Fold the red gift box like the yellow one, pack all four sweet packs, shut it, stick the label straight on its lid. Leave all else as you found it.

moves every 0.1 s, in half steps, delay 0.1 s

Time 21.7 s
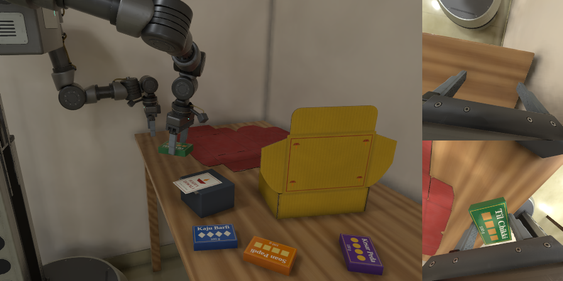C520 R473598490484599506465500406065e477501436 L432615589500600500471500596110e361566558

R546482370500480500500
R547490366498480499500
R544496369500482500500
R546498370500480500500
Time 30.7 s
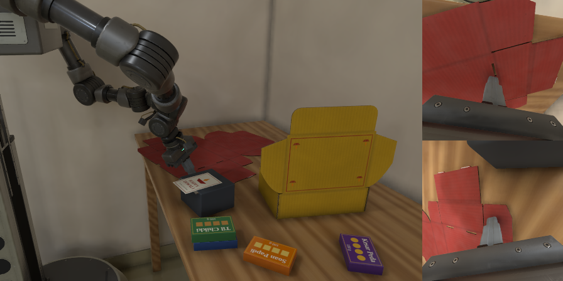C520 R486620486539591516443537426000e469519422 L461617554517597519478485596000e378562564

L521518518
R499508494 L503522502
R499510494 L498520499
R497510488 L488514489
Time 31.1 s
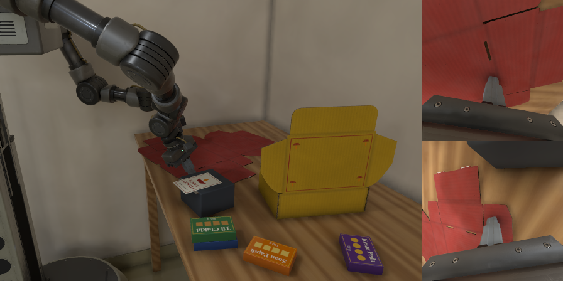C520 R486620486539591516443537426000e469519422 L468620560518597516477488597000e381561561

R494510481 L475514477
R491510471 L457514464
R490510466 L444514454
R490510463 L439514448
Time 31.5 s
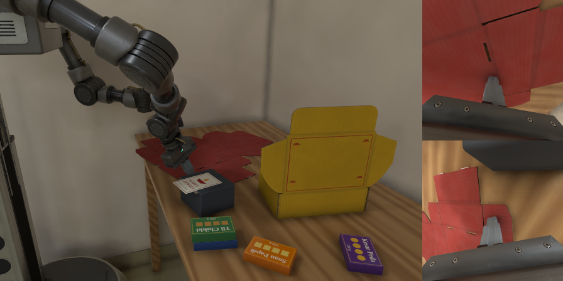C520 R486620484539591516444537426000e469519419 L464620557520597517477488597000e378562562

R490510463e500496480 L441514449
R493510470 L449514455
R493510475 L457514464
L472514477
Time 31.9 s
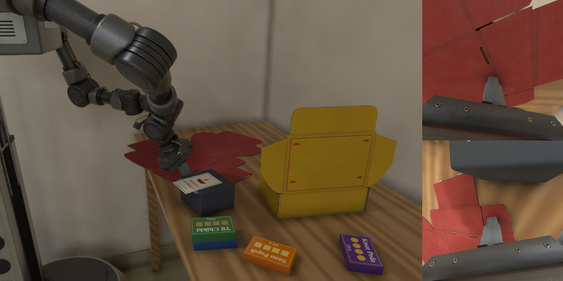C520 R484620478539591516444538426000e469518414 L454620548520596517477488597000e371564564

hold
hold
R499510494
L494514495
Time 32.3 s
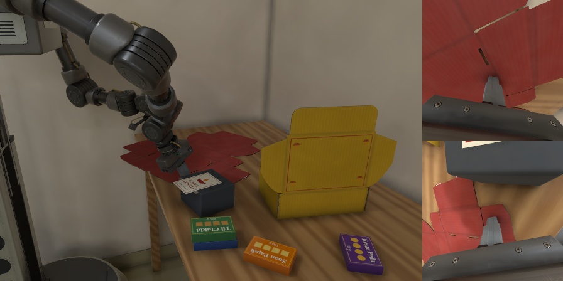C520 R484620477539591516444537426000e468518413 L452620546520597517477488597000e370564565

R499496494 L494500495
R499472494 L494476495
R497438498501506506500 L493444492496502502500
R488402506507514510500e519452481 L487414483490504497500
R479386512514524518500e522442484 L476408472484506495500
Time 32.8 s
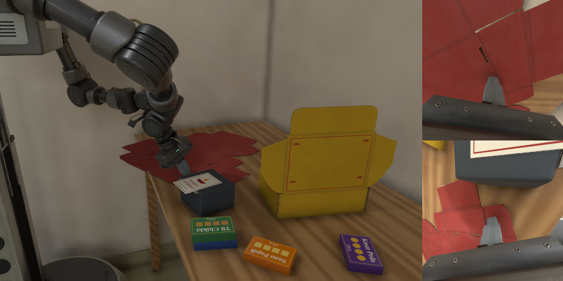C520 R483614476538591515442536427000e470515411 L451615545519597516478489597000e370564566

R471382516518530523500e522438487 L470408463479510495500
R470382517520536527500 L466412455476512492500
R470382517521538528500 L464414451473512493500
R468382516521538528500 L468432462478508493500
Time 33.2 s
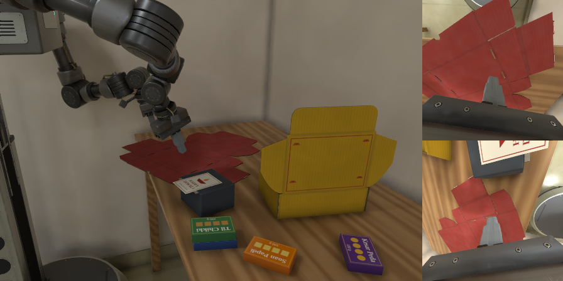C520 R478591479528594520425535444000e474503408 L445596538523597501484503599000e364565563

R467384518523538529500 L484464481488504496500
R473408517518530523500e511442488
R486450509509516514500
hold
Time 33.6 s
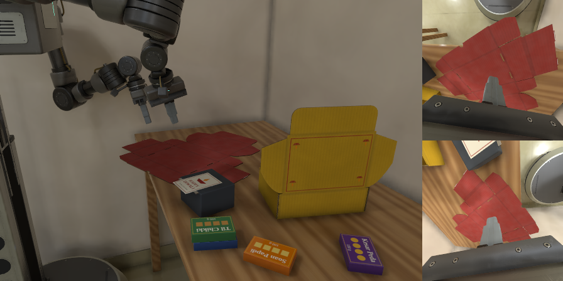C520 R472568482517594529408525471000e477490405 L441588533526596490488513598000e360566557

L501500498
hold
L498500499
B500500496
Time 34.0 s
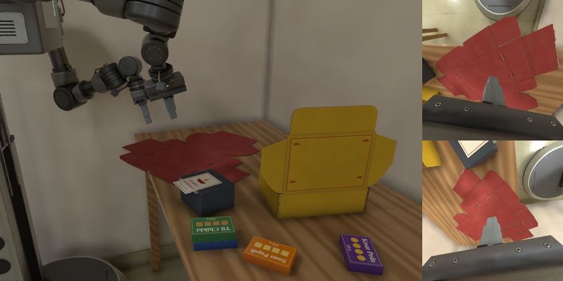C520 R472567482515594529407524472000e477490405 L442588533526596491488513598000e360566557

B500500489
B500500479
R500500497500502500500 B500500471
L501500496 B500500463
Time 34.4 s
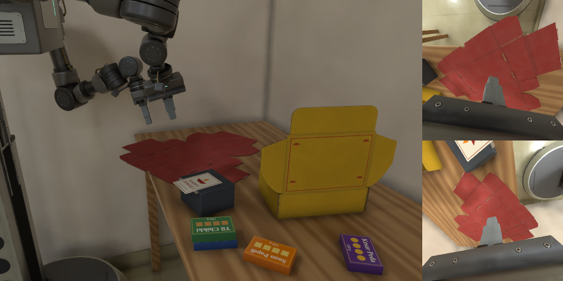C520 R472567479516594529406524474000e474490401 L443588531526596490490513599000e362566557

B500500455
B500500448
B500500442
B500500436
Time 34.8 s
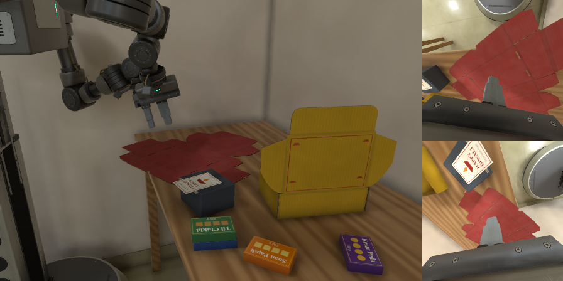C520 R470567464520594526404524487000e463490387 L448588519525596487502513599000e370566555

R500500497 B500500430
B500500424
B500500421
B500500417
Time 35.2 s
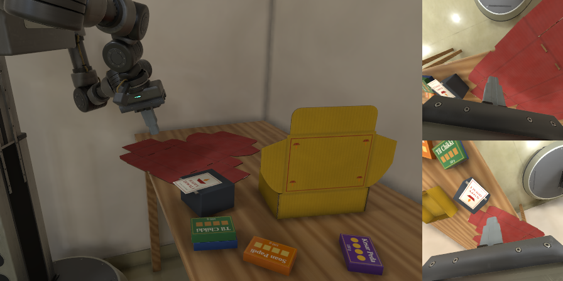C520 R464567441524594522403524505000e442490366 L452588499521596482522513597000e384566550

L498498499 B500500415
B500500413
L500500500500502500500 B500500411
R498500499 B500500412
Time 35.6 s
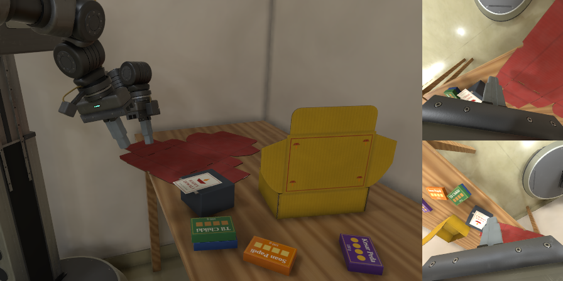C520 R450567415529594516407524529000e411490348 L453588474517596478544513589000e398566540

B500500412
B500500414
B500500416
B500500419
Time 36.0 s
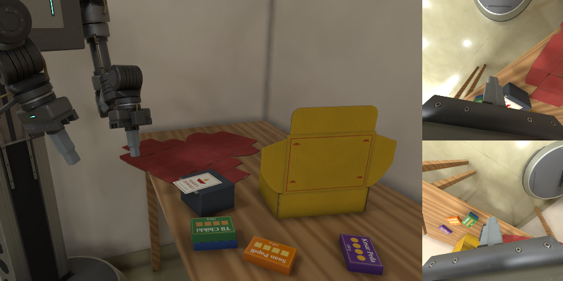C520 R429567393532594508417524551000e375490337 L447588449510596474565513574000e410566526

B500500424
B500500428
B500500434
R502500501 B500500440
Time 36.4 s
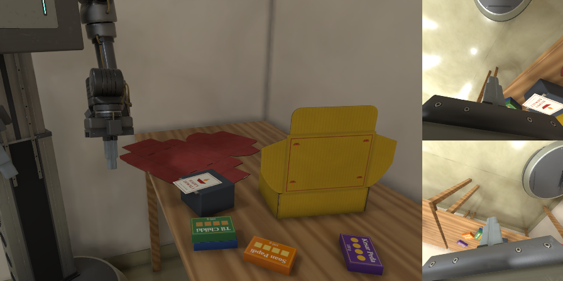C520 R407567378533594501430524568000e342490336 L437588429504596473580513558000e418566512

B500500447
B500500454
R502500501 B500500462
L502500501 B500500469
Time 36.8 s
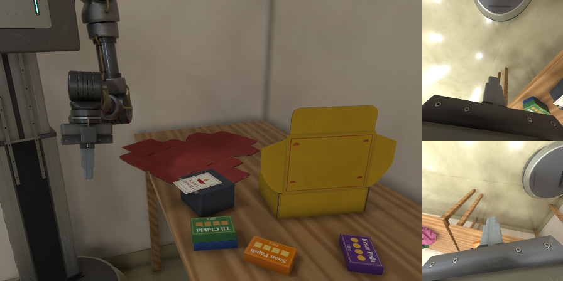C520 R390567370533594496442524578000e318490339 L427588416500596472588513545000e421566501

R503500502 L502500501500498500500 B500500477
B500500486
L502500501 B501500495
B506500500
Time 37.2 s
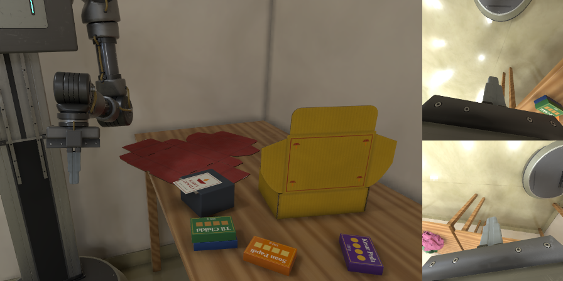C520 R382567368532594493447524582000e309490341 L422588411498596472591513539000e422566496

L502500501 B516500501
B529500501
B540500501
B549500501
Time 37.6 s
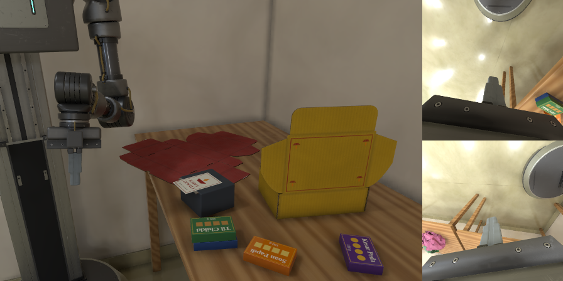C520 R384567364533594493448524582000e312490336 L425587407499596472591513539000e426566491

B557500500
B564500500
B568500501
B571500501
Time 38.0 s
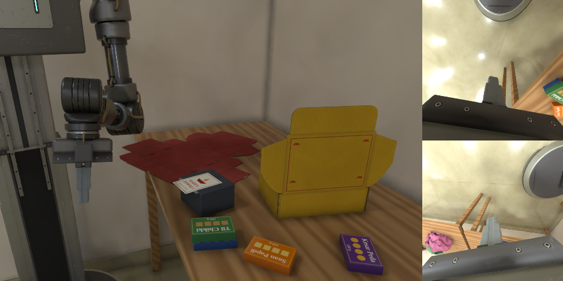C520 R397567344532594493447524582000e324490318 L437588388498596472591513539000e438566473

B571500501
B569500500
B565500501
B560500501
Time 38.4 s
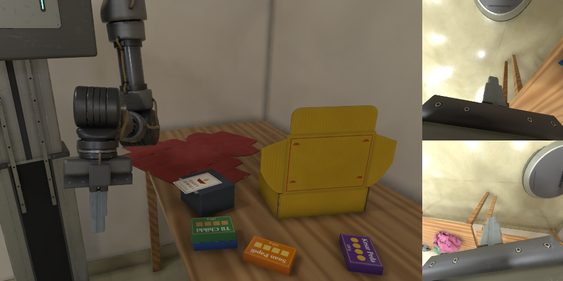C520 R414568320532594493447524582000e340490294 L454588363498596473591513540000e454566449

B552500501
B543500500
B533500500
B521500500
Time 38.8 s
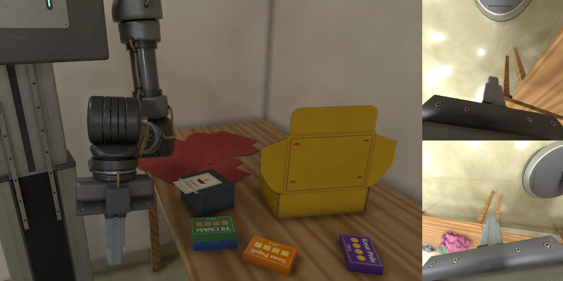C520 R426568301532594494447524581000e353490275 L466588345498596473591513540000e466566430

B509500500
B502500502
B499500507
B500500514
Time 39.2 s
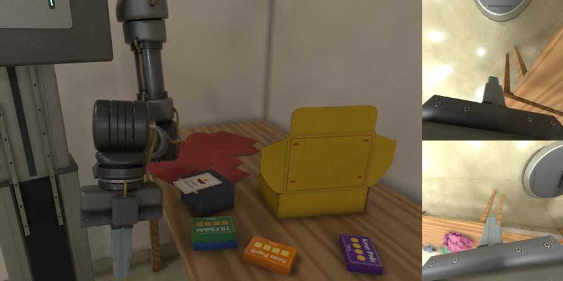C520 R429568297532594494447524581000e356490270 L469588340498596473591513540000e469566426

B500500521
R506502499 B500500527
L503500500 B500500532
R500498503500498500500 B500500538
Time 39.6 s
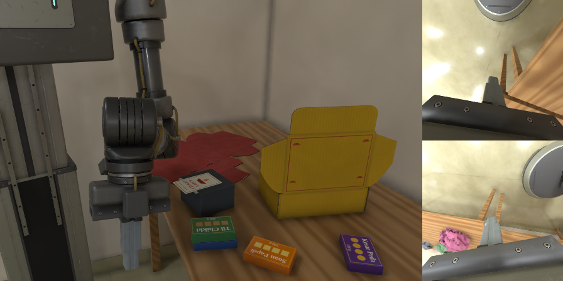C520 R436568299533594495443524578000e364490268 L473588344500596472589513545000e468566430

L499498504 B500500543
B500500549
B500500554
R503500500 B500500560
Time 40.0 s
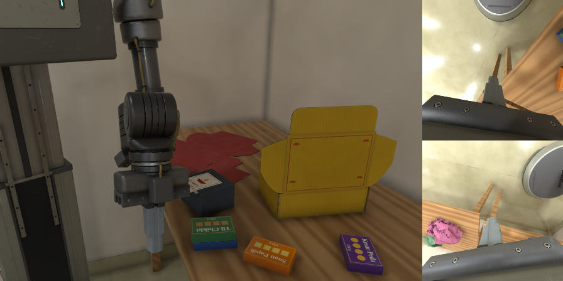C520 R449567305533594499433524570000e381490266 L481588354503596472583513555000e466566438

L502500501 B500500563
B500500568
B500500572
B500500576
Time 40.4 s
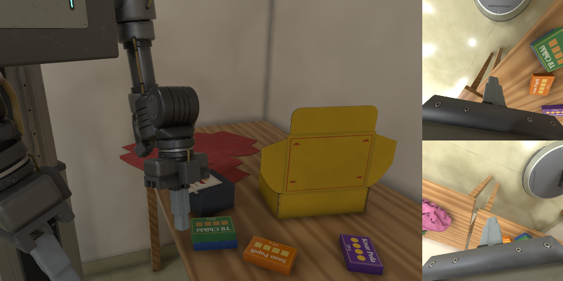C520 R468567315533594505422524558000e408490265 L490588370508596473572513569000e461566450

R502500501 B500500579
B500500581
B500500585
B500500586
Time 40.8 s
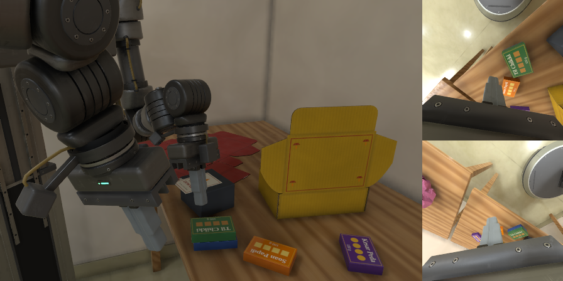C520 R488567334530594513411524539000e441490271 L498588392514596476554513583000e451566463

B500500588
L499500502 B500500589
B500500591
B500500592
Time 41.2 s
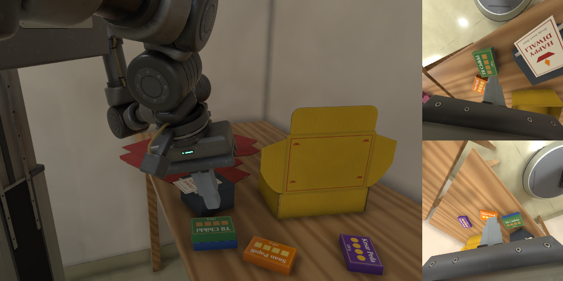C520 R505567359526594520404524515000e475490287 L500588418519596480532513594000e437566475

B500500592
B500500592
B500500590
B500500589
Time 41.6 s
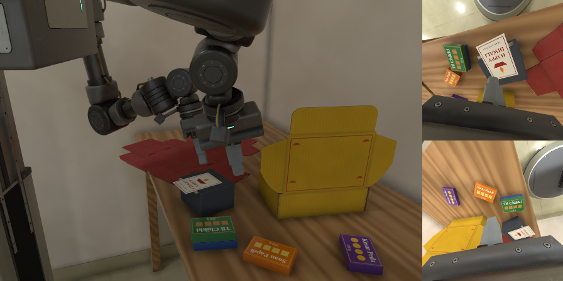C520 R516567389520594526403524490000e506490311 L496588444524596486507513599000e420567483

B500500587
B500500585
B500500582
B500500580
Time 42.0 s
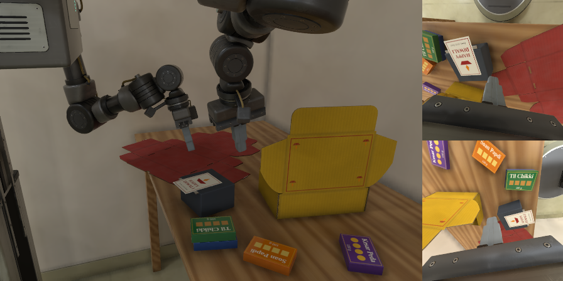C520 R518567422513594530410524464000e532490349 L484588470527596493479513597000e398567487

B500500577
B500500573
B500500569
B500500564
